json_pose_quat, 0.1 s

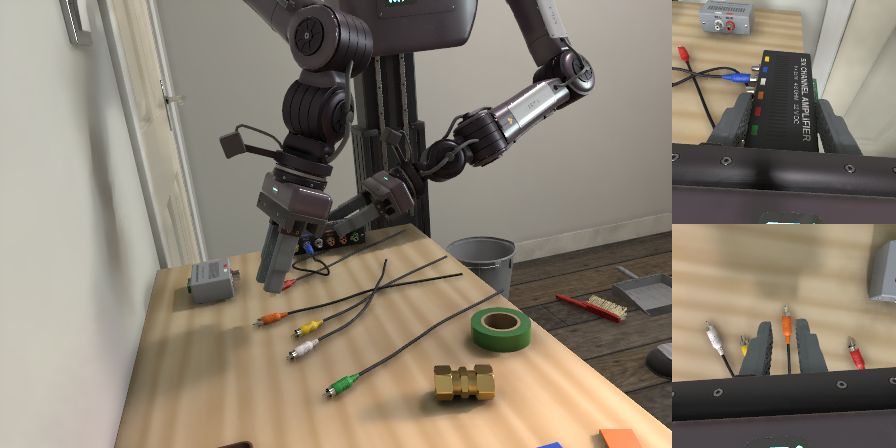R 562 -378 60, 8 -42 -91, -98 -19 1, 21. L 330 -241 36, 0 -93 -36, -100 0 -1, 60. Camera 1155 -406 317, -93 18 -32, 23 97 -11
{"right": {"position": [0.562, -0.378, 0.060], "rotation": [0.140, 0.755, -0.619, 0.165], "gripper": 0.021}, "left": {"position": [0.330, -0.241, 0.036], "rotation": [0.395, 0.581, -0.587, 0.403], "gripper": 0.060}}

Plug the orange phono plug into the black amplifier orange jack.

{"right": {"position": [0.563, -0.379, 0.059], "rotation": [0.140, 0.755, -0.619, 0.164]}, "left": {"position": [0.331, -0.238, 0.017], "rotation": [0.383, 0.596, -0.586, 0.392], "gripper": 0.049}}
